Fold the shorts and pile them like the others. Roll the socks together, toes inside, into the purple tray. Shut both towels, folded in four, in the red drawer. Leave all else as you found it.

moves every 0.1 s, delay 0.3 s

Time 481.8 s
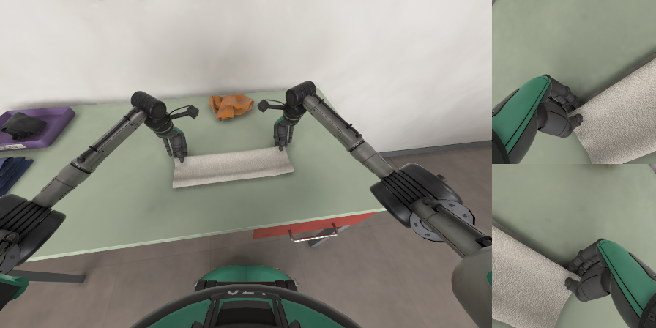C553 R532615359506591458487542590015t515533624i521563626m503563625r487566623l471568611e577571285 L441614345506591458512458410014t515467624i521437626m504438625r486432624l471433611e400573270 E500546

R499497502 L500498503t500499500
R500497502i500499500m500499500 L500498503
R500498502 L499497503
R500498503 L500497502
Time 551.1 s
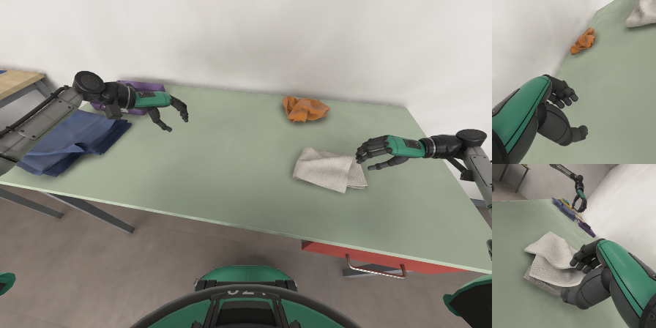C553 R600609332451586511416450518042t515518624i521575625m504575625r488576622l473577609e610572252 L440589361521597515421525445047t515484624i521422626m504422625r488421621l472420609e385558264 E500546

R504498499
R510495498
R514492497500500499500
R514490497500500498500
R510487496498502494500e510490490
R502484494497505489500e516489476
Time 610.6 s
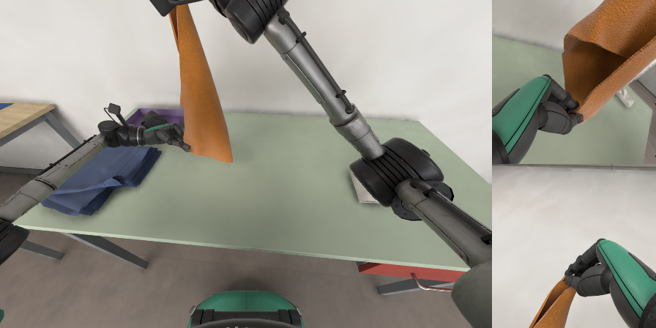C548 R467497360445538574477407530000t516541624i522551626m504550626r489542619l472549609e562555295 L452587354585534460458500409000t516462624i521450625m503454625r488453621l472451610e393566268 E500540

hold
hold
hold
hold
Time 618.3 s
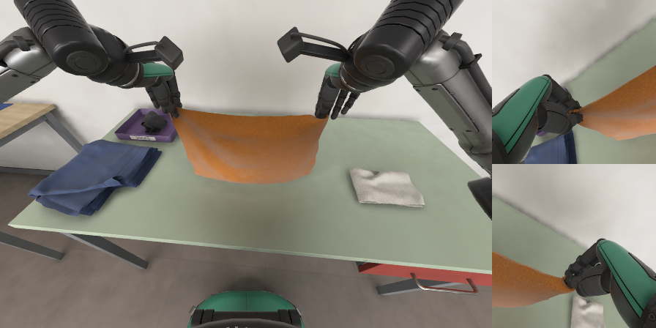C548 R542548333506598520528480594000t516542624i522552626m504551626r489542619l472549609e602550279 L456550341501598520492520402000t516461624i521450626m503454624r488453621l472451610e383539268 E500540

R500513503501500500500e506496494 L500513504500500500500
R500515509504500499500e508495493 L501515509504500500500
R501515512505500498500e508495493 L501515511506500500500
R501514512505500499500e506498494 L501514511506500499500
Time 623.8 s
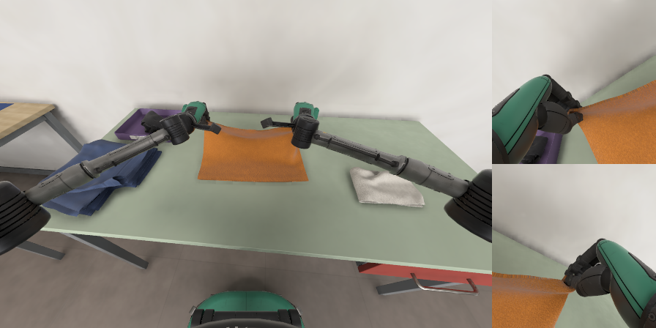C548 R546585382517581556524441577000t516542624i522552626m504551626r489542619l472549609e598557279 L460588389505581558493558419000t516460624i522449626m503454624r488453621l472451610e399562277 E500540

hold
hold
hold
hold
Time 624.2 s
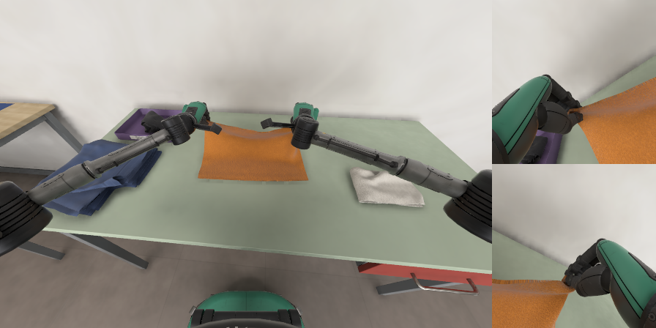C548 R546585382517581556524441577000t516542624i522552626m504551626r489542619l472549609e598558279 L461588389505581558493559419000t516460624i522449626m503454624r488453621l472451610e399562277 E500540

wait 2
R500503499 L500502498
R501507498500501500500 L500506496
R501512497499502500500 L500510493500499500500
R501514495499503500500 L500513490
R501515494500503500500 L500514488500498500500
R501515493500503500500 L500514488
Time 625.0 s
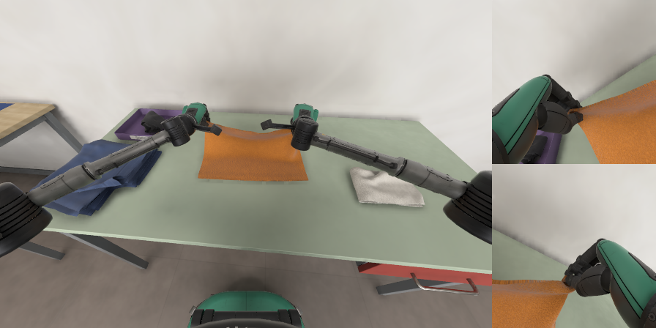C548 R547587381517581556524441577000t516542624i522552626m504551626r489542619l472549609e598558279 L460589389505581559493559419000t516460624i522449626m503454624r488453621l472451610e399563277 E500540

R501515492499503500500 L501513487500499500500
R501514491499503501500 L500513486500499500500
R500513489499504501500 L500511486500499500500
R500512488499504500500e500503499 L500511486499499500500
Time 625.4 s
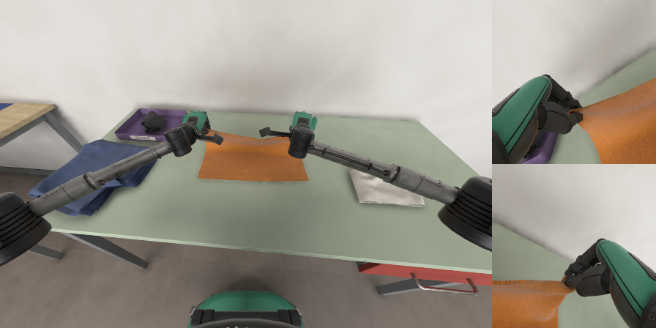C548 R547593379520581555527442577000t516542624i522552626m504551626r489542619l472549609e597561278 L460595384504581559495559419000t516460624i522449626m503454624r488453621l472451610e398566274 E500540

R500511487498503500500 L500510485
R501511487498503501500 L500510484
R501510486498504501500 L500510483e494501492
R500509484499504501500 L500510483499499500500
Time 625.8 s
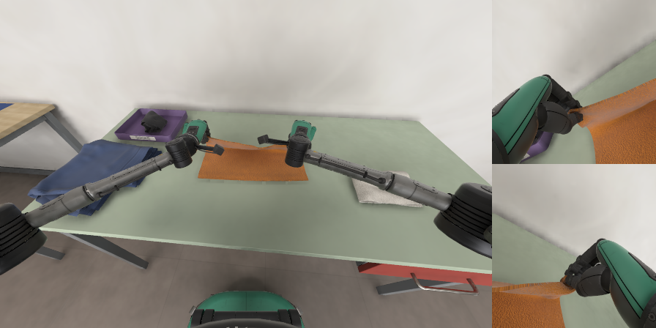C548 R547599375522582552532443576000t516542624i522552626m504551626r489542619l472549609e597563278 L460600378503581558496558419000t516460624i522449626m503454624r488453621l472451610e397569271 E500540

R500509484499503500500 L500509483
R500510485498503500500 L499509483
R501510485498503501500 L499508484
R500509485498503501500 L500509484499500500500
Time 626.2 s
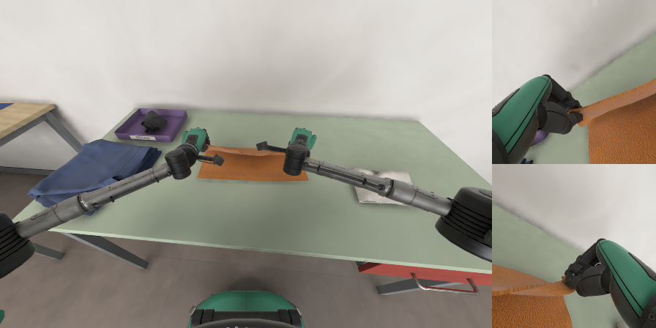C548 R548603369523584549536446576000t516542624i522552626m504551626r489542619l472549609e597565276 L460604372503582558497558418000t516460624i522449626m503454624r488453621l472451610e394570267 E500540

R500509484498502501500 L500509483498500500500
R500508484498502501500 L499508483
R501508483498502501500e504500496 L499508483
R500508483497502501500 L500507483499500500500
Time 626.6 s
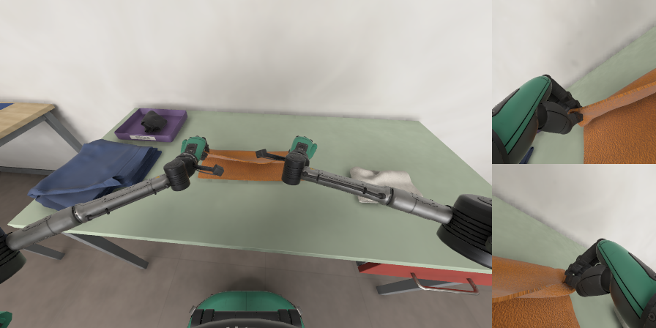C548 R548607362524585546540448576000t516542624i522552626m504551626r489542619l472549609e598567274 L460608365502582557497557418000t516460624i522449626m503454624r488453621l472451610e392571263 E500540

R500507485 L500507484
R500506486498501501500 L500506486499500500500
R500504489 L499505489
R500503492499501501500 L499503493499500500500
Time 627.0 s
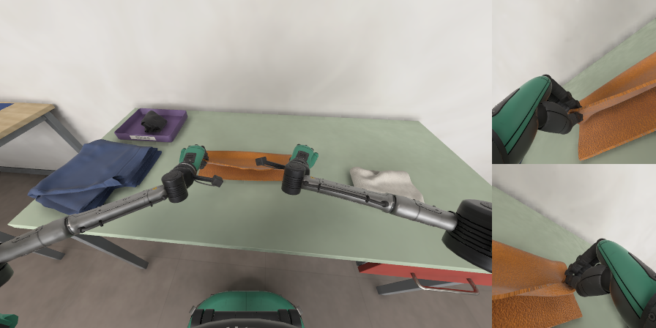C548 R548611355524587543542451576000t516542624i522552626m504551626r489542619l472549609e599568272 L460611357502583556497556417000t516460624i522449626m503454624r488453621l472451610e390571259 E500540

R500502496499501500500 L499501496
hold
hold
hold
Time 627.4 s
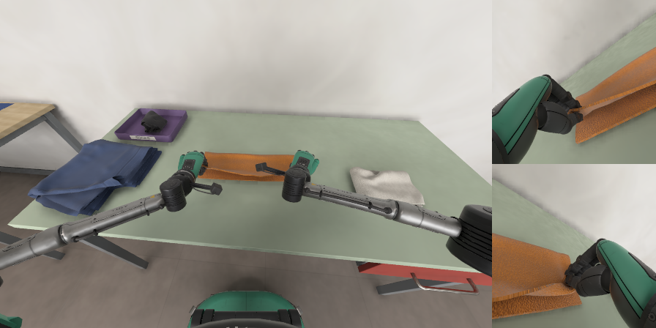C548 R548613350523588541544453577000t516542624i522552626m504551626r489542619l472549609e600569270 L460614353502584555497555416000t516460624i522449626m503454624r488453621l472451610e389571257 E500540

hold
R501499501t504536479i496476488m501489494r500503501l500502501 L501498500t504464479i496523488m502507495r499497501l499498500
R501498502t501516492i498492496m500501497r499509502l498508501 L501497499t501485492i498505497m500493500r499491501l498491501e499497503
R502498503t499490500i499514500m501515499r498526504l499518501 L500497498t499511500i499484500m499477501r499476501l499480501
R502498502t499480501i499518500m501520500r499528503l500521500 L499498498t498521501i500478500m499473501r499475500l500479500
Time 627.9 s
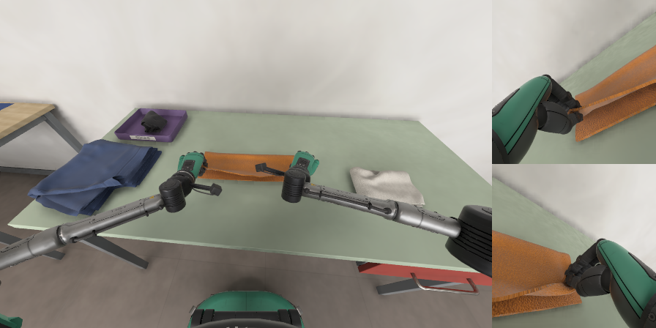C548 R548614350524588541544453577000t516542624i522552626m504551626r489542619l472549609e600569271 L459614352502584554497554416000t516460624i522449626m503454624r488453621l472451610e388571257 E500540

R502498502t500477501i499519499m501518500r500518500l501514499 L499498498t499526502i499478499m499476501r501483499
R501498502t500486501i500510499m500508500l501507499 L500498497t500515501i499488499m500490500r501493499l501492499
Rt500496500i500502499m500501500l501503499 L500498497t500504500i499497500m500498500l501494499
R501499502t500501500 L500498497i500501500m500501500r500499500
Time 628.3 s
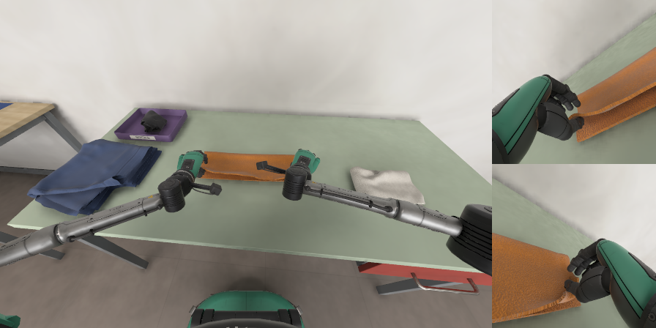C548 R548613351524588541544453577023t515529624i521567626m504568625r487569623l471570610e600569271 L460612352502584554497555416028t515474624i522431626m504429626r486429622l471430610e388570257 E500540

R501499502 L499497497
R501498502 L499497496
L500498496
R501499501 L500498496
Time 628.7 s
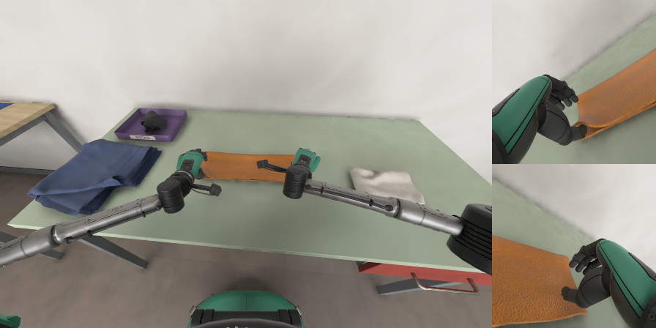C548 R549612352524588541544453577035t515521624i521572625m504572625r487572621l473574609e600568271 L460612351502584554497554416043t515482624i521425625m504424625r487425622l472422609e387570257 E500540

R501499501 L500498495
R501499501 L500498495
hold
hold
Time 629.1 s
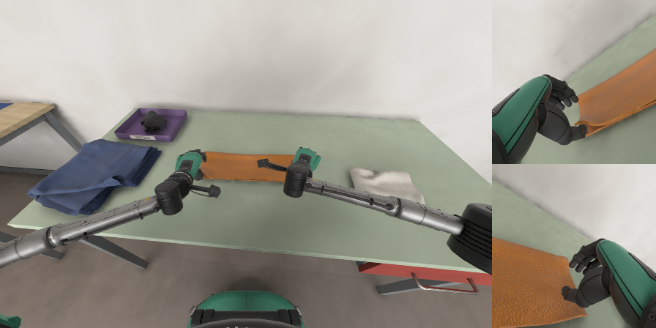C548 R549612353524588541544453577035t515522624i521572625m504572625r487572621l473574609e600568271 L459611349502584554497554416042t515482624i521425625m504424625r487425622l472422609e386569256 E500540

hold
R500495500 L498499494
R500489500 L496499487
R500484500 L494498482
R500482499499498501500 L491496482499501501500
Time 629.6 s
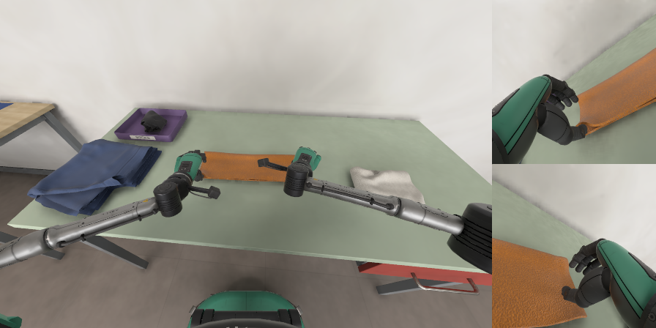C548 R549612353524588541544453577035t515522624i521572625m504572625r487572621l473574609e600568271 L459610348502584554497554416042t515482624i521425625m504424625r487425622l472422609e386569255 E500540

R500482498497493501500e512486497 L489492487496504501500
R501483497496488502500 L487488493493507501500
R501485494495486502500 L485483497492509501500
R501486491494485502500 L484479499492510501500
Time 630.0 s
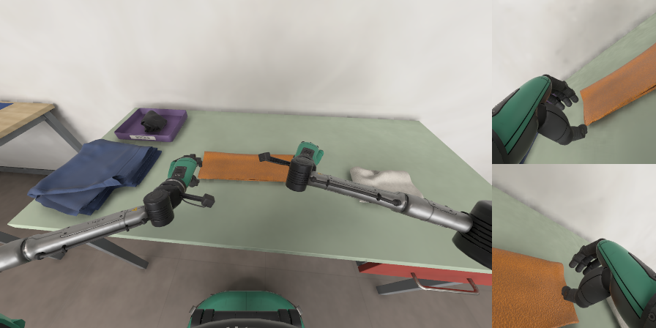C548 R549605353522589540543454578035t515522624i521572625m504572625r487572621l473574609e602566271 L456609341502584553495553416042t515482624i521425625m504424625r487425622l472422609e383566251 E500540

R500487491494485502500 L482479500491510501500
R500488492494485502500 L481479501492510501500
R500489492495485502500 L480481502493511501500
R500490493495485501500 L480484503494513501500
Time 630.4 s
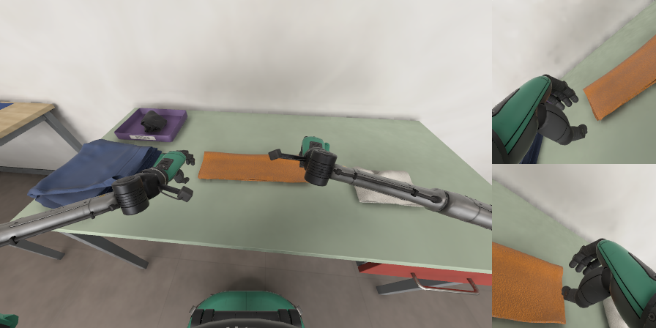C548 R549599350512592537526461588035t515522624i521572625m504571625r487572621l473574609e609559266 L450603339507590543483544412042t515482624i521425625m504424625r487425622l472422609e376554247 E500540

R498490494495485500500 L478486505495515501500
R497491495495485500500 L476487507496515501500
R496492495495485500500 L474487509496515502500
R495493495495486500500 L474488510496514502500
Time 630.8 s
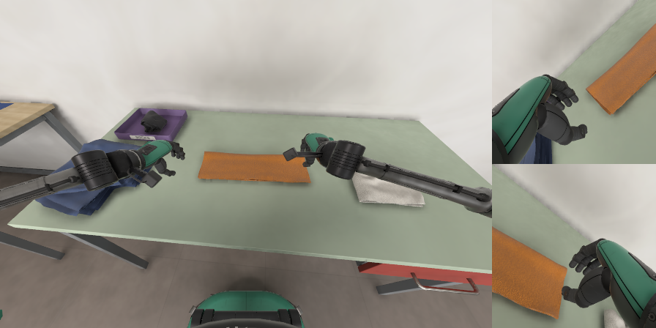C548 R549595347503595531507469595035t515522624i521572625m504571625r487572621l473574609e616553260 L442596340511594532467534412042t515482624i521425625m504424625r487425622l472422609e372543242 E500540

R495493496496487501500 L476490510497514501500
R495495496496488501500 L479491509497513501500
R496496497497491500500 L483493507498510501500
R497497498498494500500 L488495505498507500500
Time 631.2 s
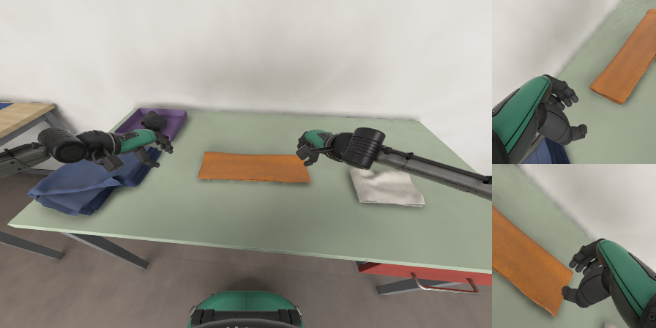C548 R546592344498597525487475596035t515522624i521572625m504571625r487572621l473574609e619549257 L431590343514596525449529419042t515482624i521425625m504424625r487425622l472422609e371539239 E500540

R499499499499496500500 L493498503
hold
hold
hold
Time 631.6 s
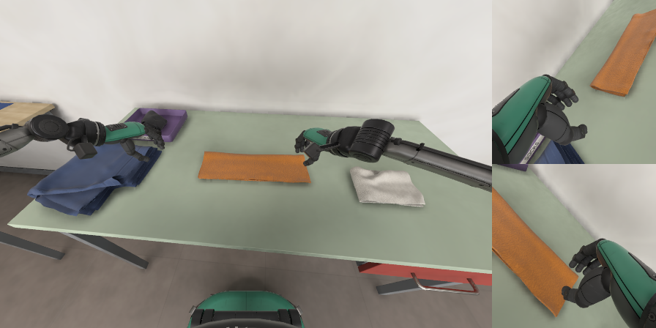C548 R545590343495598520475479595035t515522624i521572625m504571625r487572621l473574609e620547256 L425588346517597520438526426042t515482624i521425625m504424625r487425622l472422609e372539241 E500540

hold
hold
R500501499
hold
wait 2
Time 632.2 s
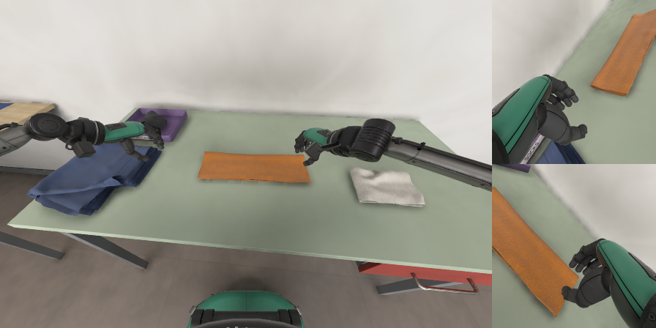C548 R545591343495598520474479594035t515522624i521572625m504571625r487572621l473574609e620547255 L425588346517597520438526426042t515482624i521425625m504424625r487425622l472422609e372540242 E500540

B501502504
B504509517
B507519535
B510528550
B512534560
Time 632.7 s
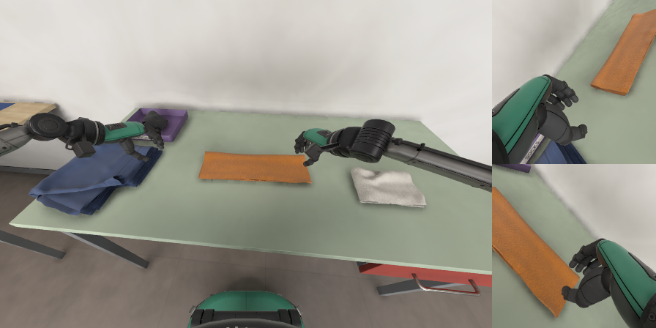C548 R545591343495598520474479594035t515522624i521572625m504571625r487572621l473574609e620547255 L424588346517597520438526426042t515482624i521425625m504424625r487425622l472422609e372540242 E500540

B513536565
B513534563
R502499499 B511529555
B508522541
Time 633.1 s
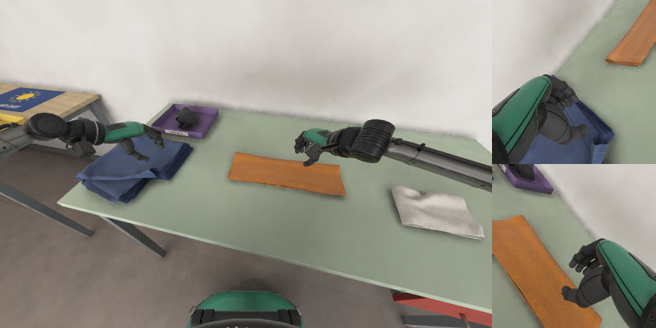C548 R545591343495598520474479594035t515522624i521572625m504571625r487572621l473574609e623547251 L425588346517597519438526426042t515482624i521425625m504424625r487425622l472422609e375539244 E500540

B505512523
hold
hold
hold
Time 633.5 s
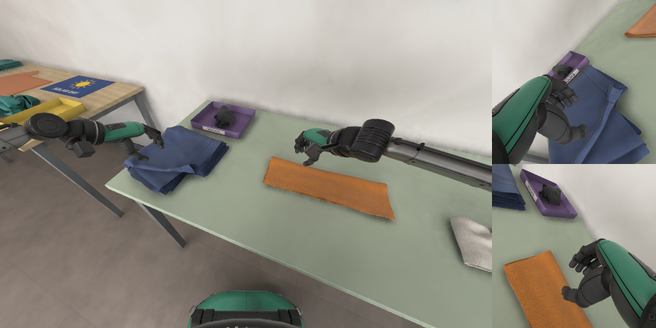C548 R545591343495598520474479594035t515522624i521572625m504571625r487572621l473574609e622547254 L425588346517597519438526426042t515482624i521425625m504424625r487425622l472422609e374539242 E500540

hold
hold
E496501
E478503
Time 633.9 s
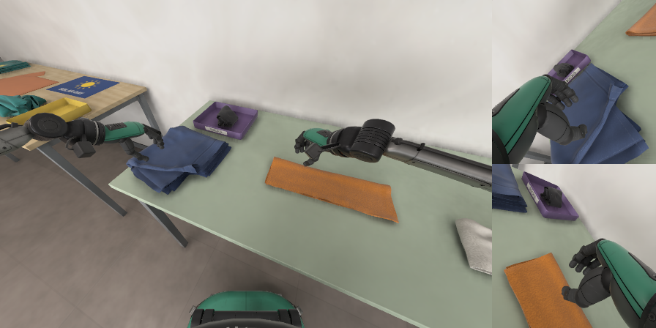C548 R545591343494598520474479594035t515522624i521572625m504571625r487572621l473574609e619547255 L424588346516597520438526426042t515482624i521425625m504424625r487425622l472422609e371540242 E500540

E449506
E421509
E408510
E418509
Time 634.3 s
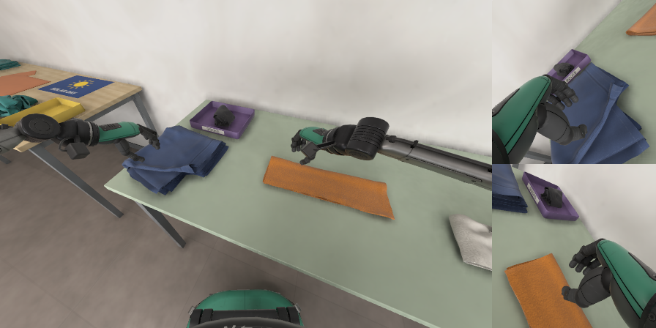C548 R540591345494598520470479593035t515522624i521572625m504571625r487572621l473574609e619546260 L420588343516597520441526423042t515482624i521425625m504424625r487425622l472422609e371539237 E498540

E446506
hold
hold
hold
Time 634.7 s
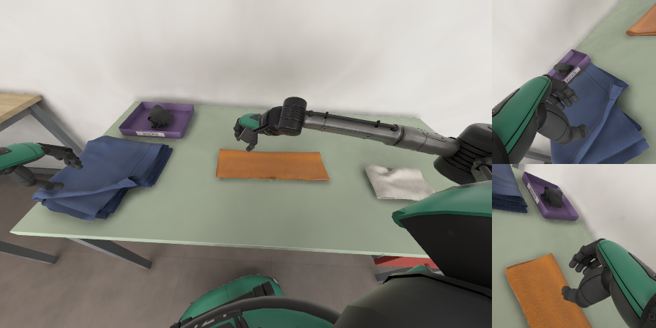C550 R498590353487598517440479577035t515522624i521572625m504571625r487572621l473574609e600546300 L385588310508597524471526408042t515482624i521425625m504424625r487425622l472422609e376539193 E478543

hold
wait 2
R498500500499497499500t500496500i500503500m500504500r500504500l500504500 L502499502500501500500
R495501500499493498500t500491500i500509500m500509500r500510500l500509500 L504499505500503500500
R492502500498489497500 L506499509501505500500
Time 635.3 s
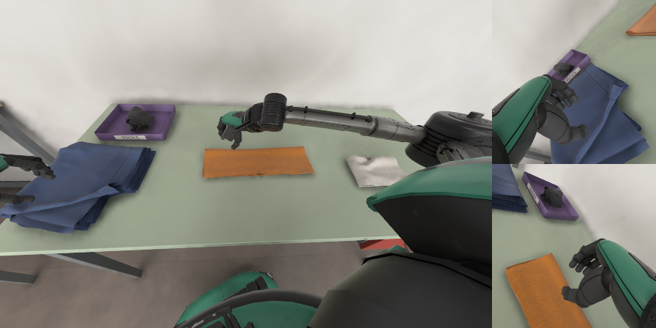C550 R490590352486598516436479574035t515522624i521572625m504571625r487572621l473574609e596546306 L381587303507597525477526406042t515482624i521425625m504424625r487425622l472422609e378539186 E474543

R490504500498487497500m500505500r500505500 L508499511501506500500
R488505500497485496500 L510499513501507499500
R488507500497484495500 L511498515501508499500
R487507500497484496500 L512498516501508500500
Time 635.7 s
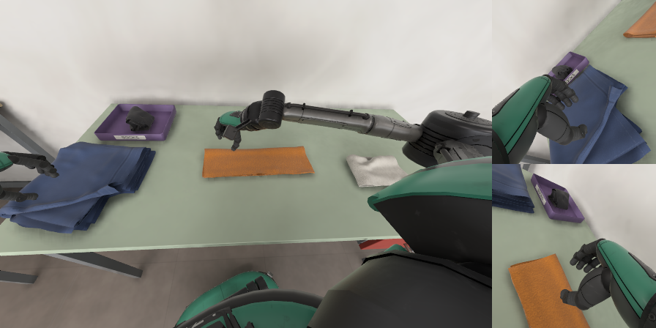C550 R488591352488598513429482568049t515515624i521579625m504579625r487580621l473582609e594546307 L382587305507597525473526407042t515482624i521425625m504424625r487425622l472422609e378540188 E474543

R487509500497484496500 L512498516501508500500
R487510499497483495500 L512499517501507500500
R487510499497483495500 L513498518501507499500
R487510499498484496500 L514498518501509499500
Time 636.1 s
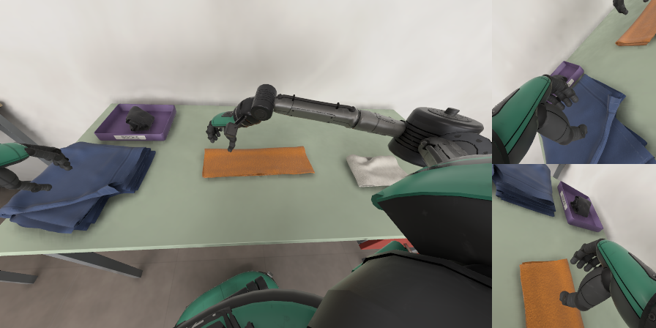C550 R483594352492599507415490551052t515513624i521581625m504581625r487581621l473583609e589547311 L387587311511596525463527411042t515482624i521425625m504424625r487425622l472422609e378544195 E474543

R487512499499484496500 L514498519501510500500
R486514499499483496500 L515498520501510500500
R486516499499483496500 L515498521501510500500
R487516499500485496500 L515498520501510499500
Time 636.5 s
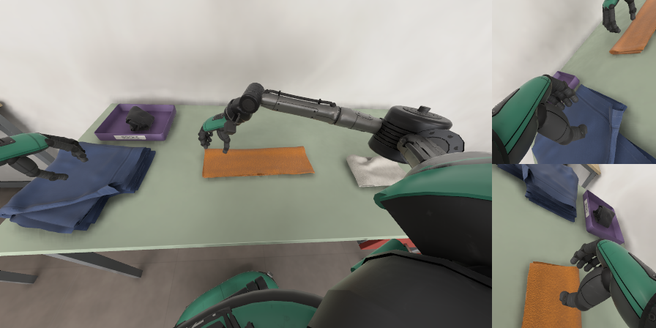C550 R478598352498600501404498529052t515513624i521581625m504581625r487581621l473583609e581549315 L392586318515596525453529416042t515482624i521425625m504424625r487425622l472422609e378548204 E474543

R489515498500487496500e479502506 L514498518501508499500
R492511498500490497500 L511498514501506500500
R494507499500493498500 L507498510501505500500
R497504499500496499500 L504499505
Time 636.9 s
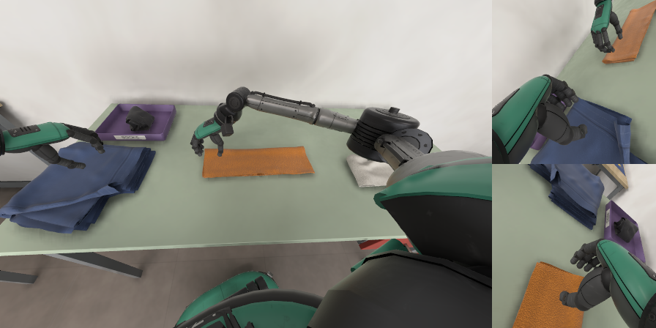C550 R472605351504600500400504506052t515513624i521581625m504581625r487581621l473583609e571552318 L399586327519595523442530425042t515482624i521425625m504424625r487425622l472422609e380552216 E474543

hold
hold
L500500499
hold
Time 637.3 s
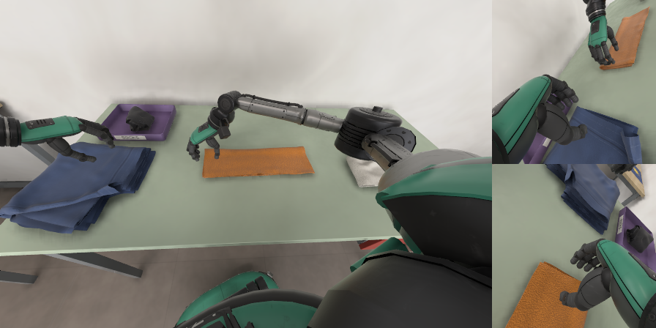C550 R470608351508600500400508494052t515513624i521581625m504581625r487581621l473583609e566553319 L402585331521595523436531429042t515482624i521425625m504424625r487425622l472422609e382553222 E474543

hold
hold
hold
R499499500 L499500499
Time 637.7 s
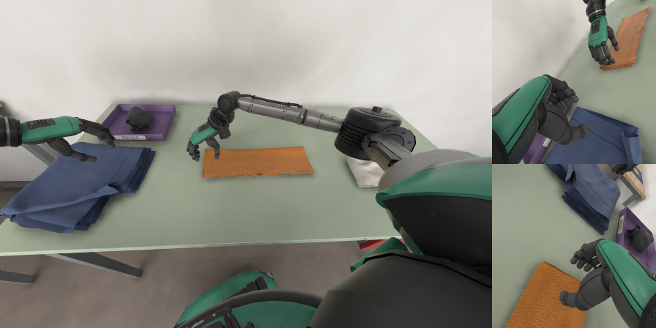C550 R470608351508600500400508494052t515513624i521581625m504581625r487581621l473583609e566553319 L402585331521595523437531429042t515482624i521425625m504424625r487425622l472422609e382553222 E474543

hold
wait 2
R500504500
R500508500
R499514500500499500500
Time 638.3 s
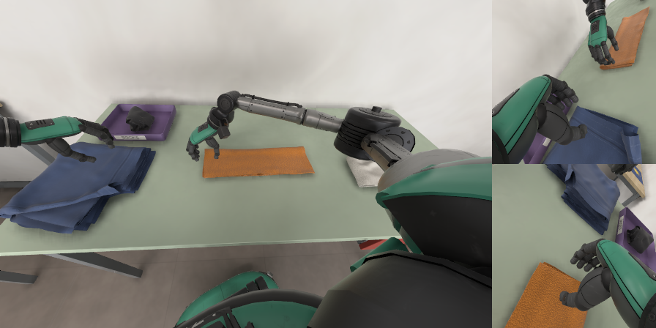C550 R470608351508600500400508494052t515513624i521581625m504581625r487581621l473583609e566553319 L402585331521595523437531429042t515482624i521425625m504424625r487425622l472422609e382553222 E474543

R499517500500499501500
R499518500500499501500
R500515500
R500512500
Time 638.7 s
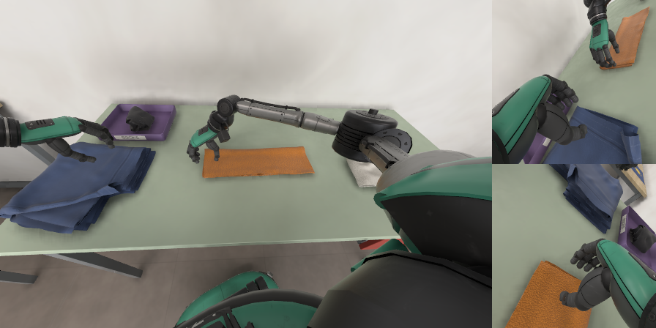C550 R469613351508600500400508494052t515513624i521581625m504581625r487581621l473583609e565554319 L402585331521595523437531429042t515482624i521425625m504424625r487425622l472422609e382553222 E474543

R500509499
R500505499
hold
L500500501
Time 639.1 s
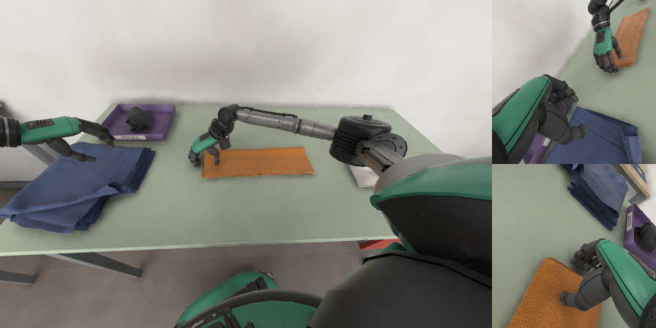C550 R469618351507600500400507493053t515513624i521581625m504580625r487581621l473583609e564557318 L402585331521595523437531429042t515482624i521425625m504424625r487425622l472422609e382553222 E474543

hold
Rt500505500i500497500m500498500r500497500l500496500
R502503500t500507500i500495500m500495500r500495500l500494500
R503503500500500499500r500495500l500494500
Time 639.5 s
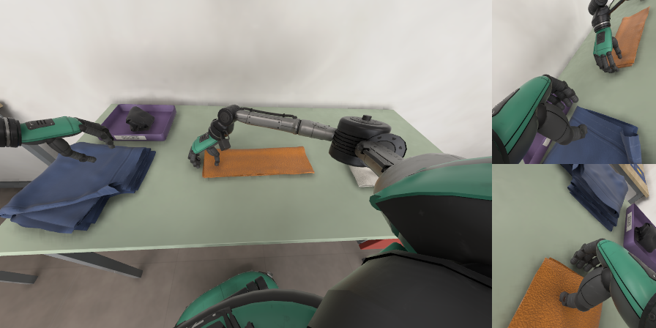C550 R469619351507600501400507493053t515512624i521580625m504580625r487581621l473583609e564557319 L402585331521595523437531429042t515482624i521425625m504424625r487425622l472422609e382553222 E474543

R504503500i500495500m500495500r500495500l500494500
R504503500500500499500t500505500i500496500m500496500r500495500l500494500
R504503500t500505500i500496500m500496500r500495500l500494500
R504503500499500499500i500496500m500496500r500495500l500495500
